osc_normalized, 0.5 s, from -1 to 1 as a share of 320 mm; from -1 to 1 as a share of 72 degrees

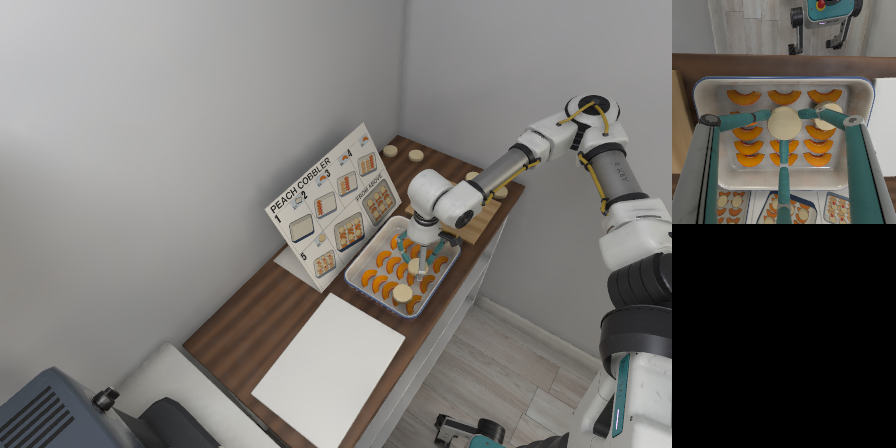R 450 -286 70, 0 0 -100, 62 78 0, 47, tips 0 -29 199, 26 15 199, -27 16 199. Base. Camera 301 316 989, 36 -53 -77, -87 -48 -7

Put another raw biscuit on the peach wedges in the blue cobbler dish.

[0.002, -0.003, -0.088, 0.000, 0.000, 0.000, 0.62, 0.000, 0.000, 0.000, 0.000, 0.000, 0.000, 0.000, 0.000, 0.000, 0.000, 0.000, 0.000]
